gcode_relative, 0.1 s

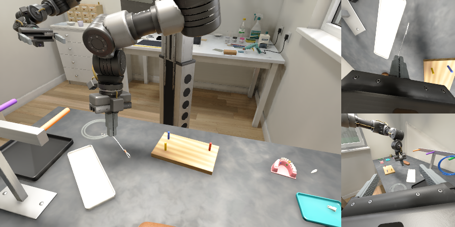R 538 -35 322, -14 99 -7, 98 15 14, 110. L 514 406 137, 21 18 -96, -98 -1 -21, 1. Camera 693 881 527, -55 -63 -55, -76 65 3

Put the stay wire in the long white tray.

T2 G91 G1 X18.2 Y-10.2 Z-2.2 A1.1 B-0.8 C-2.1 S0.2
